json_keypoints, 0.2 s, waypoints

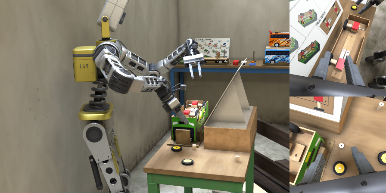R 399 -266 145, 54 2 -84, 16 -98 7, 58. L 507 73 294, 3 -69 -72, -98 12 -16, 31. Base. Camera 201 -2053 665, 1 98 -22, 100 -2 -4
{"right": {"points": [333.8, -268.8, 246.1, 392.5, -227.8, 142.3, 404.7, -304.5, 148.1]}, "left": {"points": [503.6, 156.6, 380.0, 481.9, 76.6, 289.6, 531.9, 70.3, 297.5]}, "base": [0.0, 0.0, 0.000]}

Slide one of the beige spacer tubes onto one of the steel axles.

{"right": {"points": [336.5, -298.8, 198.6, 391.8, -243.8, 99.4, 413.2, -318.7, 100.4]}, "left": {"points": [538.3, 134.8, 344.7, 505.5, 76.7, 241.8, 554.7, 63.7, 246.1]}}
